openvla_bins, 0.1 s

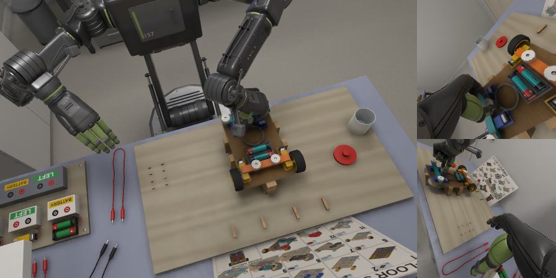R -291 -23 771, 11 45 89, 76 54 -36, 96, tips 15 -12 123, 21 106 124, 4 106 125, -13 107 122, -28 104 102. L 126 -59 864, -4 34 94, -97 22 -12, 6, tips 15 -32 124, 16 -60 125, 6 -45 63, -10 -42 56, -22 -42 51. Base. Camera 1712, -11 -45 -89

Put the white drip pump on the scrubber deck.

128 128 128 128 128 128 255 128 128 128 128 128 128 128 128 128 128 128 128 128 128 128 127 127 129 122 136 125 0 128 128 128 128 128 128 128 128 128 128 128 128 128 128 128 128 128 128
